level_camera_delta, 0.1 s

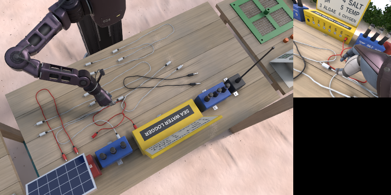R -105 1166 372, 32 93 19, 52 0 -85, 15, tips 12 20 105, 13 59 105, 5 36 62, -9 34 55, -18 33 50. Base. Camera 1231, 5 95 31, 100 -6 0

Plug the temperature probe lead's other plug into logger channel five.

R501504500500500499500t500500500i500500500m500499500r500500500l500500500 B500500500
